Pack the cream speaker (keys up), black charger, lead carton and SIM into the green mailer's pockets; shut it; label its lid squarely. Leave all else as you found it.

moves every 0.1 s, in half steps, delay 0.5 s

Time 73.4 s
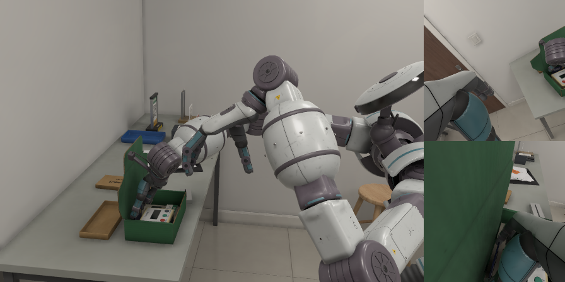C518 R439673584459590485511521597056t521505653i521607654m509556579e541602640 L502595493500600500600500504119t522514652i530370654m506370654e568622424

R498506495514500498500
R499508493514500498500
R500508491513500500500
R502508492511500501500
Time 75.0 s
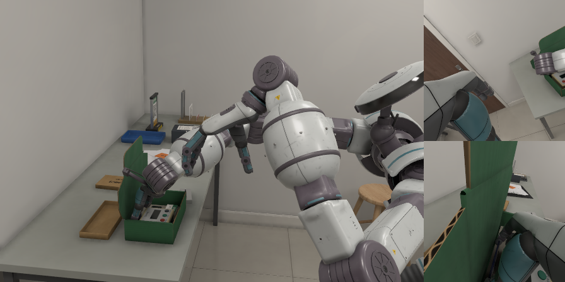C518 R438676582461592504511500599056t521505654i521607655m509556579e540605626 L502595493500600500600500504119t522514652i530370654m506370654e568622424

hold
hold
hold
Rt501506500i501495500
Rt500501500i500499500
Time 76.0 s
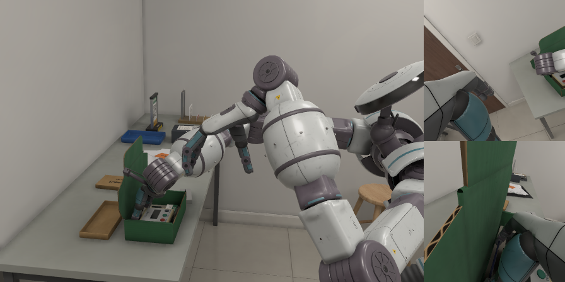C518 R438676582461592504511500599056t521505654i521607655m509556579e540605626 L502595493500600500600500504119t522514652i530370654m506370654e568622424

hold
R500496500i500504500m500499505
R501492498m500498509
R504480500t500501500i500503500m500498509
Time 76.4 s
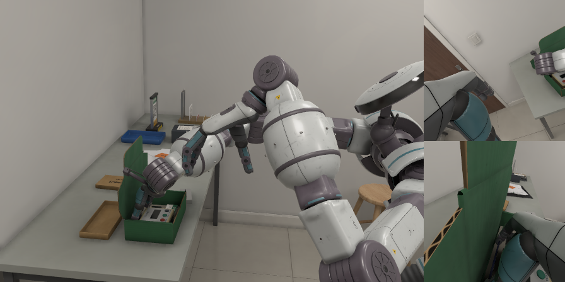C518 R438676582461592504511500599059t521503654i521609655m509556579e540605626 L502595493500600500600500504119t522514652i530370654m506370654e568622424

R509460500t501501500m500500507
R512436499m500500505
R517414497m500500504
R523404493499494502500
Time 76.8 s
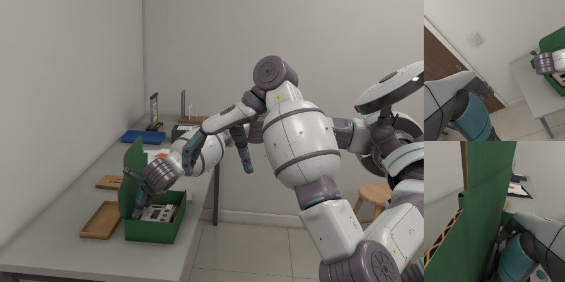C518 R438675582461592504511500599062t521501653i521612655m509555582e540605626 L502595493500600500600500504119t522514652i530370654m506370654e568622424

R527400484500478509500
R533408476500464515500
R539416468498454519500
R541424464497448521500
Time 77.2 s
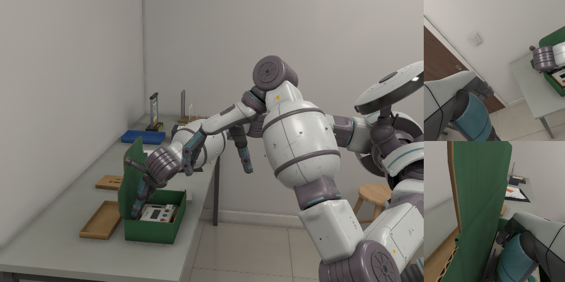C518 R440665581461592504511500599061t521502653i521614655m509554591e540600628 L502595493500600500600500504119t522514652i530370654m506370654e568622424

R539426463496446522500
R537426464494446522500
R536426466491446520500
R534426465486444520500
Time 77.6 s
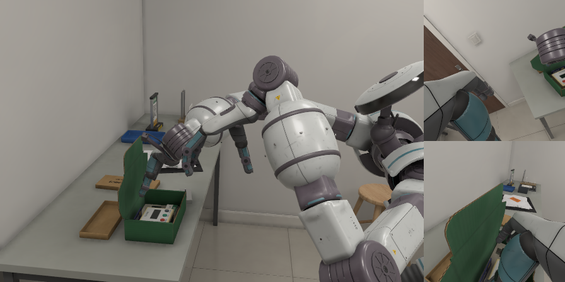C518 R446645577453588496492500600061t521502653i521614655m509554593e544586637 L502595493500600500600500504119t522514652i530370654m506370654e568622424

R534428465484444519500e538496588
R533428467484444519500e537502581
R531426466483444517500e536510579
R529428465481444513500
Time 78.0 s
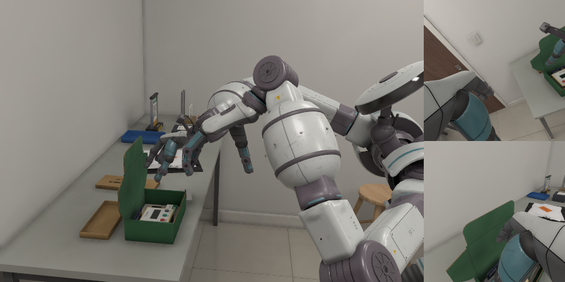C518 R455628568446580473454498589061t521502653i521614655m509554593e552576654 L502595493500600500600500504119t522514652i530370654m506370654e568622424

R528428464479444512500
R528430464477444511500
R526430463475444511500e515524538
R521436468478450510500
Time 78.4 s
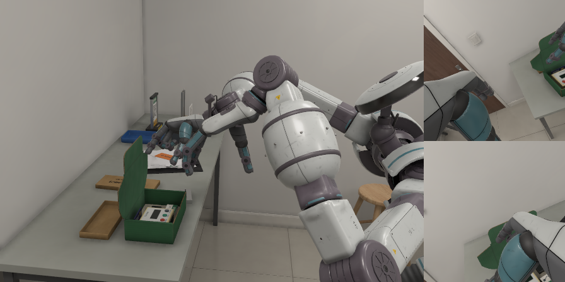C518 R463612559452569445423497564061t521502653i521614655m509554593e560573672 L502595493500600500600500504119t522514652i530370654m506370654e568622424

R518446475481460507500
R509464485488472503500
R502484492493486501500
hold
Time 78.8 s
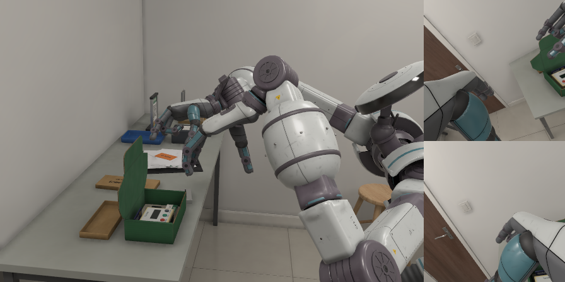C518 R470596549475556421404496528061t521502653i521614655m509554593e565578684 L502595493500600500600500504119t522514652i530370654m506370654e568622424

hold
hold
hold
hold
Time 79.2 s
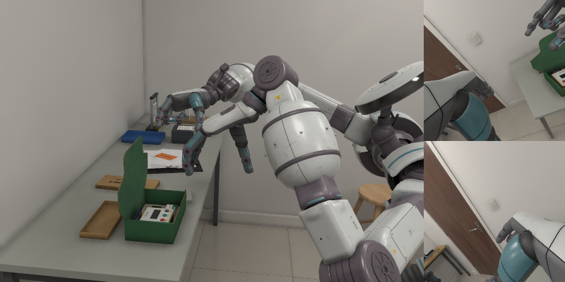C518 R475585544494547412400494503061t521502653i521614655m509554593e566580687 L502595493500600500600500504119t522514652i530370654m506370654e568622424

hold
R498502499
hold
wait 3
R500498500498500499500
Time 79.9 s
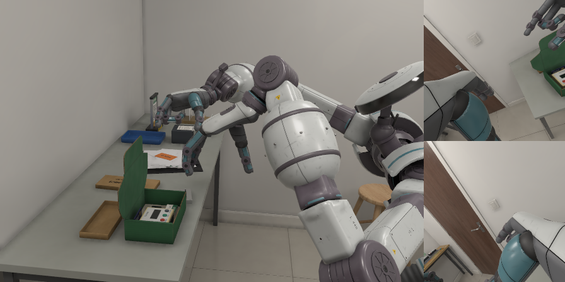C518 R475585544495546411400494503061t521502653i521614655m509554593e566581687 L502595493500600500600500504119t522514652i530370654m506370654e568622424

R502496496494500495500
R504494495489500490500e500500500
R508494493486500487500
R509490491482500483500e500500500
R510486487477500478500e501494498
R513480486475500473500e500500500
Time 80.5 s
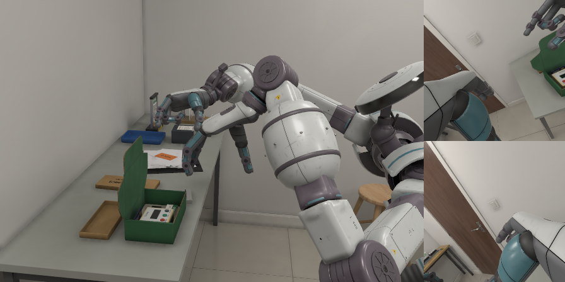C518 R474585544495545411400495503061t521502653i521614655m509554593e566581687 L502595493500600500600500504119t522514652i530370654m506370654e568622424

R513478486470500469500e500500500
R510476487466500464500e500500500
R510472487461500460500e496506498
R510468489458502456500e496506498
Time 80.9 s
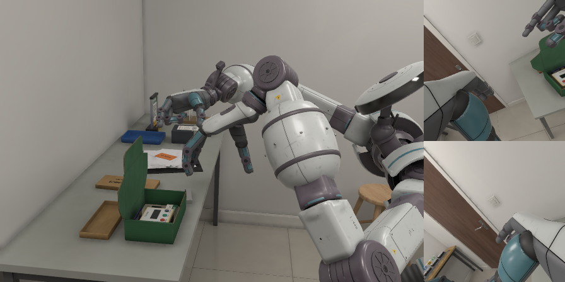C518 R476583542499534406400506503061t521502653i521614655m509554593e565581687 L502595493500600500600500504119t522514652i530370654m506370654e568622424

R508466493457502451500e496506498
R505462494454500448500e498504499
R502462496451500444500e498504499
R496462500448502441500e498504499
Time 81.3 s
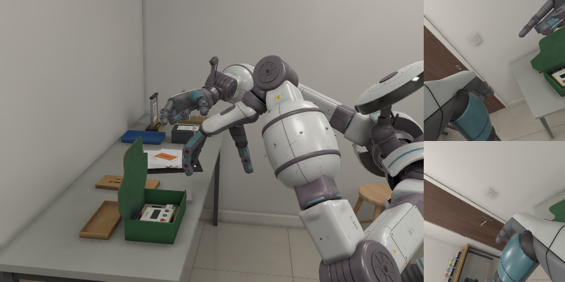C518 R479577538505511401405531499061t521502653i521614655m509554593e565581687 L502595493500600500600500504119t522514652i530370654m506370654e568621424

R491464505448502436500e496506498
R485466508445500433500e496506498
R481466513442500429500e498504499
R477474516442500425500e498504499
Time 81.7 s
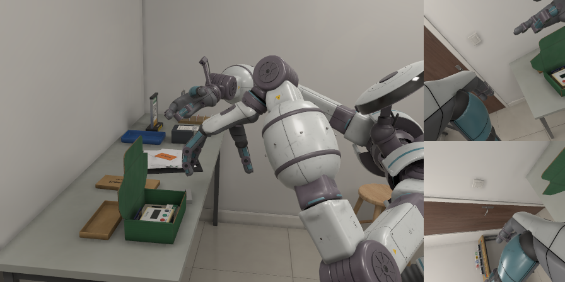C518 R480567537501475403423561484061t521502653i521614655m509554593e565582687 L502595493500600500600500504119t522514652i530370654m506370654e568621424

R474478519442500425500e496506498
R470484521441500422500
R468494522440500419500
R466502522439500419500
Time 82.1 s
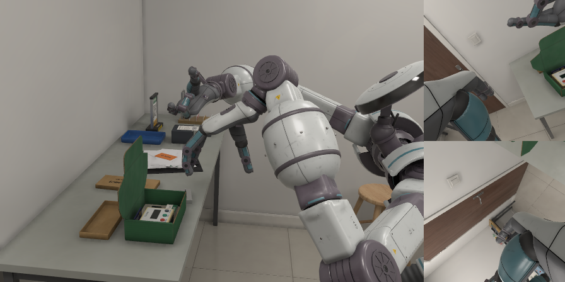C518 R477558539478444420458579455061t521502653i521614655m509554593e565582686 L502595493500600500600500504119t522514652i530370654m506370654e568621424

R466510522437500418500
R468520522437502418500e498504499
R470526521437502418500
R476530518437502418500
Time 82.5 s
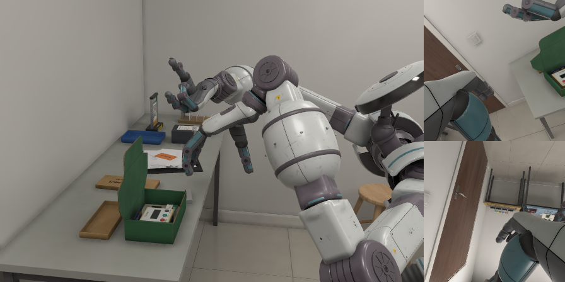C518 R469554544441438448501563422061t521502653i521614655m509554593e564583686 L502595493500600500600500504119t522514652i530370654m506370654e569621424

R477536516437502418500e498504499
R483538514438504420500e498504499
R486542511440506421500e498504499
R491544509439506423500e500500500
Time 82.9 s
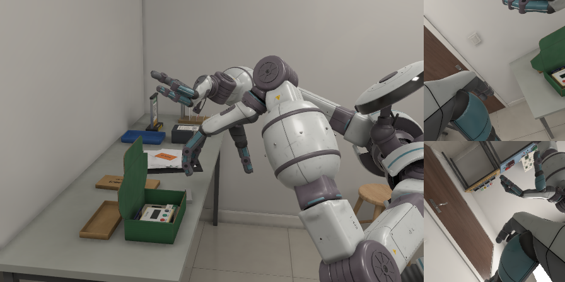C518 R460558550410467473524511404061t521502653i521614655m509554593e563585686 L502595493500600500600500504119t522514652i530370654m506370654e569621424

R497544507441508424500
R501544507443510427500e500500500
R504544506447512429500e500500500
R506542507449514430500e500500500
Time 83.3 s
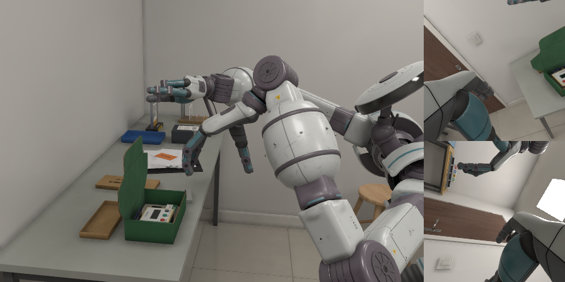C518 R456568554403516481510453412061t521502653i521614655m509554593e563586686 L502595493500600500600500504119t522514652i530370654m506370654e568622424

R510540507452516433500e502496501
R513540506454518437500e502496501
R515536505460518439500e502496501
R517534506463518443500e502496501
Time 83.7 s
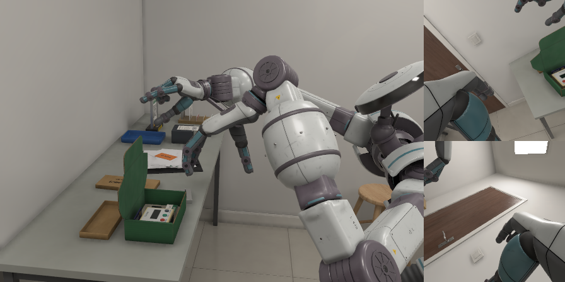C518 R456580555422556470469425441061t521502653i521614655m509554593e563586686 L502595493500600500600500504119t522514652i530370654m506370654e568622424

R518530504465518446500e504494502
R518530504470518451500e504494502
R518524504475518455500e502496501
R519522502477516459500e502496501
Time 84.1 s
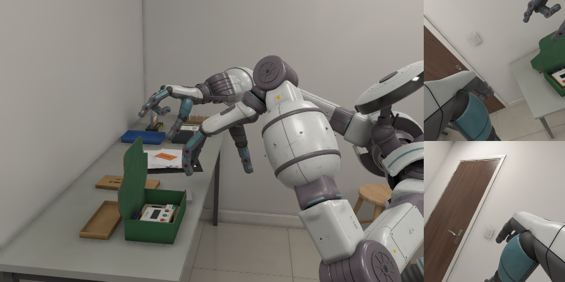C518 R459589556451574454428436475061t521502653i521614655m509554593e563586686 L502595493500600500600500504119t522514652i530370654m506370654e568621424

R519520502479514464500e502496501
R517518501482514467500e502496501
R514514502487512472500e501494498
R513514501489508477500e499498497
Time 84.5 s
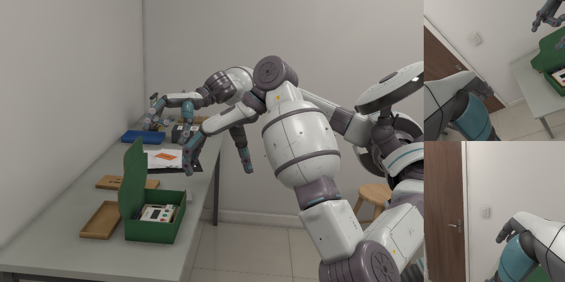C518 R464596556473575440406465499061t521502653i521614655m509554593e564585687 L502595493500600500600500504119t522514652i530370654m506370654e568622424

R509510500491506482500e500500500
R506506501495506487500e501494498
R506504501498504490500
hold
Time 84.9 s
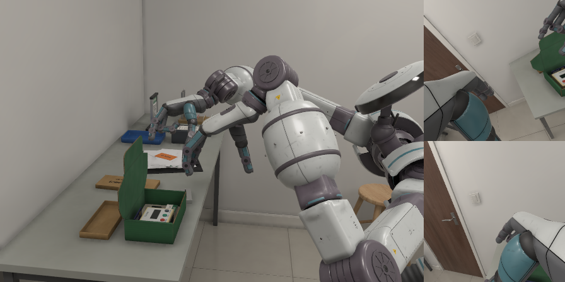C518 R469600556485570431401492514061t521502653i521614655m509554593e564585687 L502595493500600500600500504119t522514652i530370654m506370654e568621424

hold
hold
Rt500499500i501501500m500500501
Rt500496500i502505500m499502514
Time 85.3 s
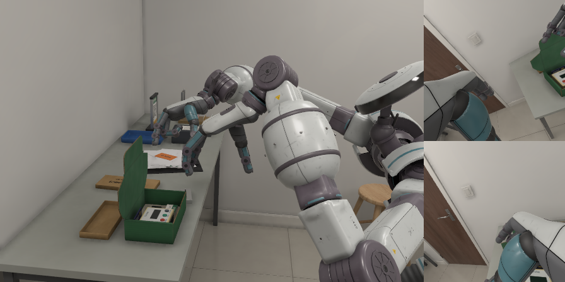C518 R471602556490568427402506519061t521502653i521614655m509554593e564584687 L502595493500600500600500504119t522514652i530370654m506370654e568621424

Rt500490500i505510500m498515539
Rt500487499i507512499m497549555
Rt500489498i506509499m498565544
Ri504505499m499552519
Rm500527501
Rm500514499
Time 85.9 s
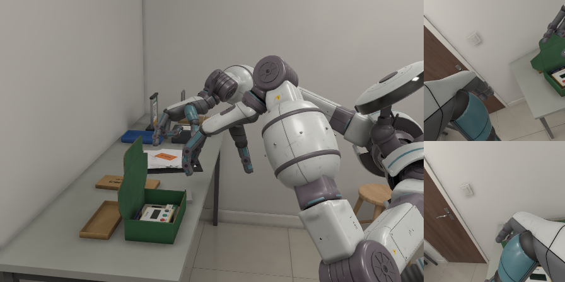C518 R471602556490568427402507519063t521501653i522616655m508554597e564584687 L502595493500600500600500504119t522514652i530370654m506370654e568622424

hold
hold
Ri500503499
hold
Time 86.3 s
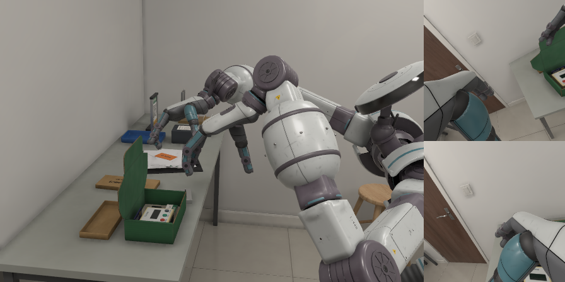C518 R471602556490568427402507519115t521487652i529629654m505616655e564584687 L502595493500600500600500504119t522514652i530370654m506370654e568622424

hold
R493500525512498503500t500507501i500498500m500498500 L482510511505500503500t500499500i500501500m500502500e510492492
R485498551526496506500t500510502i500494501m500494500 L461520526512502503500t500495501i500505501m500505500e522484481
R480496572536494508500t500512501i500492500m500491500 L443530537520502505500t500492501i500508501m500508500e521486483
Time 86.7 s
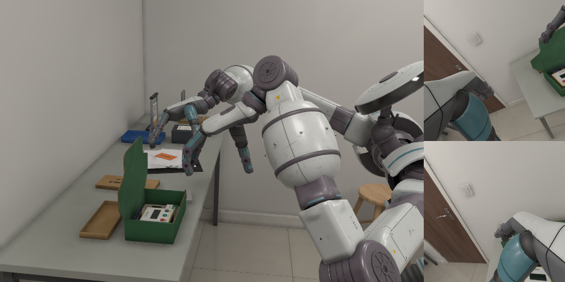C518 R471602556490568427402507519119t521486652i530627654m505630654e564584687 L502595493500600500600500504119t522514652i530370654m506370654e568622424

R478498580541492510500t500511500i500494499m500490500 L431536545523502506500t500490501i500509501m500510500e507506494
R474500585543492511500t500511500i500495498m500490500 L423540548525504507500t500490500i500510500m500511500e493526506
R474500585543494511500t500511500i500495499m500489500 L422542550527504508500t500490500i500510500m500511500
R476502586545496512500t500511500i500493500m500489500 L422542550527504508500t500490500i500510500m500511500
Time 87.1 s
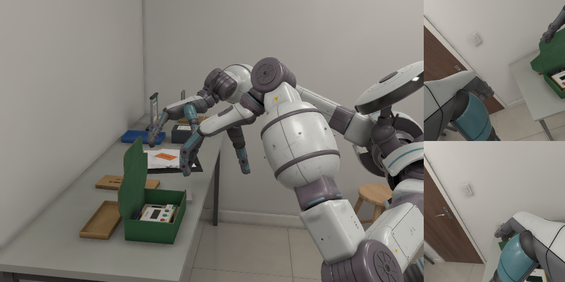C518 R470602560490572431402504519116t521490653i530625655m505629654e565584687 L499596495499600503600501504119t522513652i530372654m506371654e569621423

R477498587545498512500t500511500i500491500m500489500e521470507 L424540551526504510500t500489500i500510500m500510500
R477500587544500514500t500510500i500489500m500489500e522466506 L422540550526504510500t500489500i500510500m500510500
R479500583542500515500t500510500i500489500m500489500e518478508 L422542550527504508500t500489500i500510500m500511500
R481502569534500512500t500508500i500489500m500489500e508500510 L422542550527504508500t500490500i500510500m500511500
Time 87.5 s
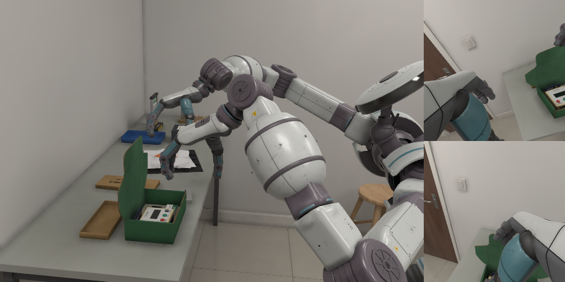C518 R465603579487588455401492512090t521505653i530615655m505616654e569578690 L484604505495598519600504502096t522500653i530385655m506384654e570621423

R485504551525500507500t500501500i500489500m500495500e498520510 L421542552527504508500t500491500i500511500m500511500
R492504527514500504500t500501500i500495500m500495500 L421542552525504507500t500491500i500505500m500505500
Rt500502500i500496500 L421544552525504507500t500498500i500505500m500504500
R501500498502500501500i500499500m500499500 L424542551526506510500t500498500
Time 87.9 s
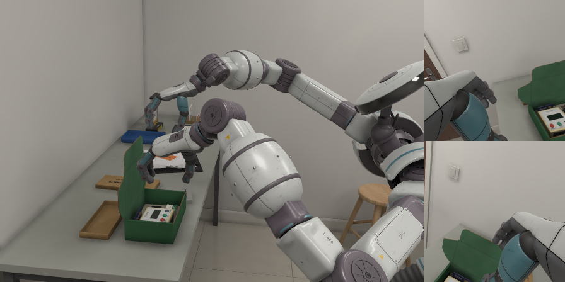C518 R460603599479597485402479506064t521518653i530604655m506601654e573572692 L468612516491592537600509500069t522487653i530398655m506397654e565630427

Rt500499500i500499500m500499500 L428538546524506509500i500503500
Rt500501500i500499500 L441532537519502507500t500491498i500507498m500503499e481534535
Rt500504500i500497500m500498500 L459522527514500504500t500498500i500500499m500501500e488522525
Rt500501500i500499500m500500501 L480510515507500503500i500498500e494512513
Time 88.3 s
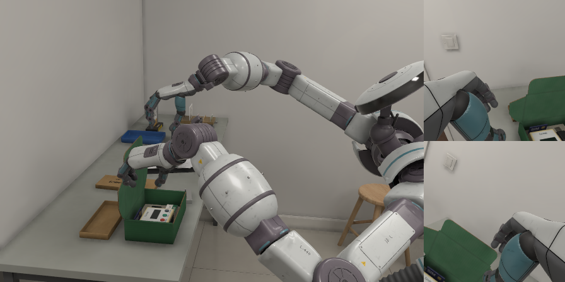C518 R457603609474597500403474502049t521523653i530593655m506592654e574574694 L451621528489584554599513499047t522475653i530408655m506408654e560640434

hold
Rt500499500
R500498500m500500499
R496500498t500501500m500499499
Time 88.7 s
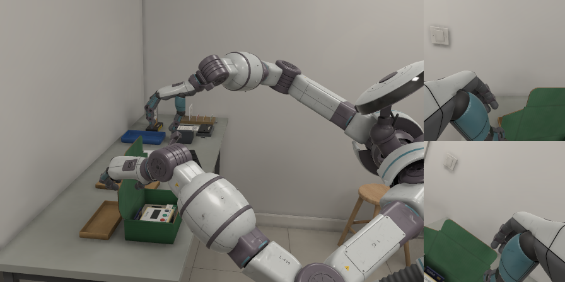C518 R457604608474596501404474502046t521524653i530591655m506591654e574574694 L437628537488574566598518498038t522471652i530415654m506412654e554649444

R480506491499504502500
R462512478501506503500t500502500i500498500m500498500
R441518466502508505500t500503500m500499500
R427522457501510507500t501509499i500494499m500498500e453506439
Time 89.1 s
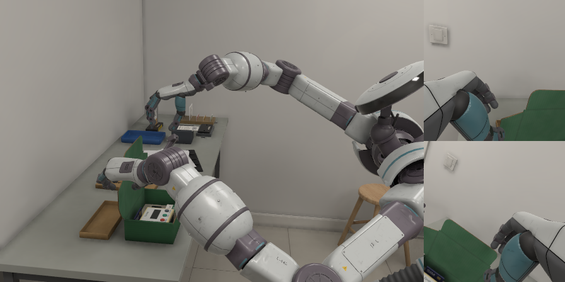C518 R457603608474596501404474502045t521525653i530590655m506591655e574574694 L435629538487572568598519499042t522473653i530411654m506411654e554650445

R430530461501510507500t500502500i500498500m500498500e457508440
R442536469499508506500t500502500i500498500m500499500e464512450
R461542484t500511498i500493499m500496499
R479542497500502504500t499502500i500498500m500498500
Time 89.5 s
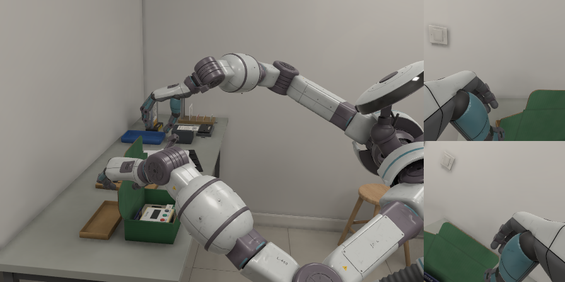C518 R452605606472596502404472505042t521526653i530589655m506589654e571574690 L435629538487572568598519499042t522473653i530411654m506411654e554650445

R490542502t499502500i500497500m500496500
R495534502t500500501i500498501m500496501
R498520499i500497500
Rt500499500i501500500m500499500
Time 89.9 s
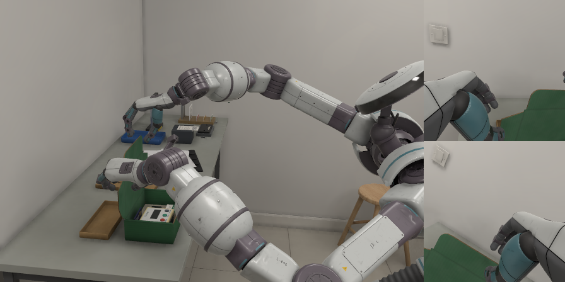C518 R438612598469595503406469510035t522531653i530586654m506588654e561576678 L435629538487572568598519499042t522473653i530411654m506411654e554650445

Rt500507498i500495499m500497499
R500498500t500501500i500499500m500498500
Rt500502500i500496500m500496500
Rt500501501m500496500
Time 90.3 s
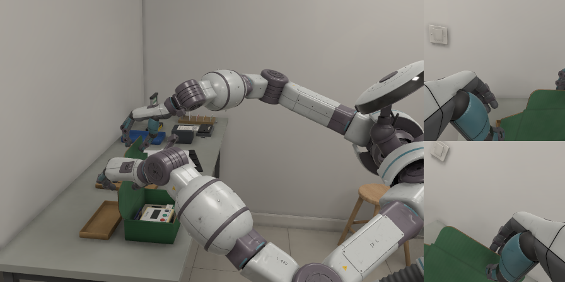C518 R435620598468595504406468511025t521536653i530581655m506583654e559581677 L435629538487572568598519499042t522473653i530411654m506411654e554650445

Ri500496500m500495500
R500500500t500503500i500496500m500495500
Rt500504500i500496500m500495500
Rt500504500i500496500m500495500
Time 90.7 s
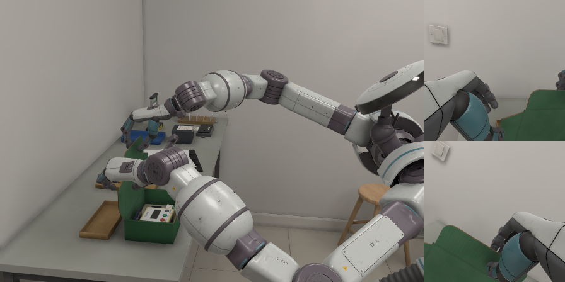C518 R436620598468595504406467511019t521539652i530578654m506580654e559582677 L435629538487572568598519499042t522473653i530411654m506411654e554650445

Rt500504500i500496500m500495500
Rt500504500i500496500m500495500
Rt500504500i500496500m500495500
Rt500499500i500495500m500496500
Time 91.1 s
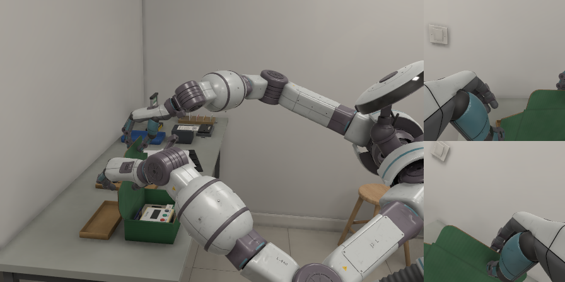C518 R435620598468595504406467511012t522541653i530573654m506574654e559582677 L435629538487572568598519499042t522473653i530411654m506411654e554650445

Rt500506498i500496499m500498499
Rt502519493i499490495m501495496
Rt503531487i499484492m501492495
Rt504531486i499483491m501491495
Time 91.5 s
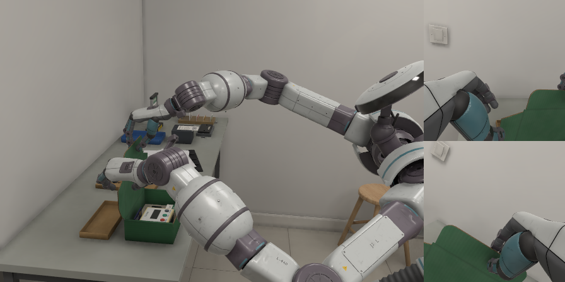C518 R435620598468595504406467511002t522546653i530569655m506568655e559582677 L435629538487572568598519499042t522473653i530411654m506411654e554650445

Rt504530487i500482492m500490495
hold
Ri499482492
Rt503529487
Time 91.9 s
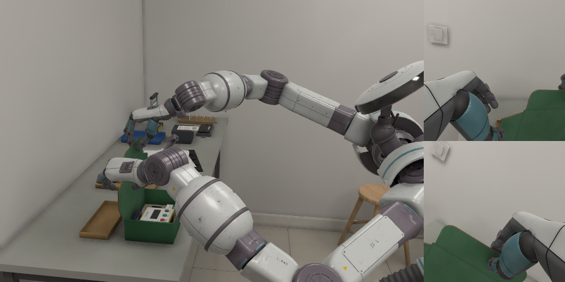C518 R435620598468595504406468511000t522547653i529566654m506567654e559582677 L435629538487572568598519499042t522473653i530411654m506411654e554650445

hold
hold
hold
hold
